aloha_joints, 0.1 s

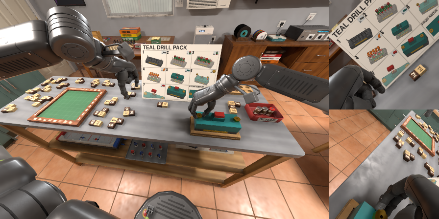R joints 104 28 -91 90 122 -66 -48, 465 -8 58, 0 -1 -100, -24 97 -1, 16, tips 13 31 124, 24 62 125, 6 61 125, -9 40 60, -21 40 55. L joints 150 67 -116 127 88 -77 59, 420 262 171, 0 0 -100, -100 0 0, 39, tips 15 -9 124, 15 -83 125, 7 -43 74, -10 -40 66, -22 -39 60. Torso joints 214. Base. Head 18 40. Camera 133 28 419, 64 24 -73, 31 -95 -4
[2.622, 1.169, -2.030, 2.215, 1.543, -1.349, 1.022, 0.40, 0.015, -0.009, 0.124, 0.015, -0.083, 0.125, 0.007, -0.043, 0.074, -0.010, -0.040, 0.066, -0.022, -0.039, 0.060, 1.808, 0.495, -1.593, 1.564, 2.134, -1.145, -0.838, 0.17, 0.013, 0.031, 0.124, 0.024, 0.062, 0.125, 0.006, 0.061, 0.125, -0.009, 0.040, 0.060, -0.021, 0.040, 0.055, 0.214, 0.000, 0.000, 0.000, 0.314, 0.700]

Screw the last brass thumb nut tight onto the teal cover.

[2.624, 1.169, -2.028, 2.214, 1.545, -1.351, 1.020, 0.41, 0.015, -0.010, 0.124, 0.015, -0.083, 0.125, 0.007, -0.044, 0.073, -0.010, -0.040, 0.066, -0.021, -0.039, 0.060, 1.939, 0.575, -1.745, 1.779, 1.913, -0.861, -0.248, 0.01, 0.017, 0.045, 0.119, 0.022, 0.055, 0.123, 0.006, 0.055, 0.122, -0.009, 0.040, 0.059, -0.021, 0.040, 0.053, 0.213, 0.000, 0.000, -0.001, 0.314, 0.700]
